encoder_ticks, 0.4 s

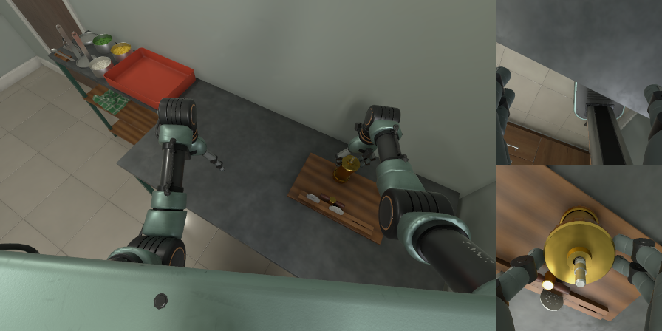R joints 37 9 45 7 -82 75, 592 -326 122, -1 0 -100, 16 -99 0, 65, tips 0 -42 146, 12 40 146, -12 40 146. L joints 13 -8 98 -8 -112 89, 479 195 218, 0 0 -100, 0 -100 0, 126, tips 0 75 145, 12 -74 147, -12 -74 147. Torso joints 877. Base. Camera 121 5 862, 50 4 -87, 8 -100 0
2469,2149,2555,2128,1113,2896,65,0,-42,146,12,40,146,-12,40,146,2200,1957,3168,1952,777,3058,126,0,75,145,12,-74,147,-12,-74,147,877,0,0,2048

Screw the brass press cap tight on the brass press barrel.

2484,2148,2506,2128,1149,3061,46,0,-6,135,12,12,141,-12,13,141,2203,1956,3163,1951,779,3058,126,0,75,145,12,-74,147,-12,-74,147,877,0,0,2048
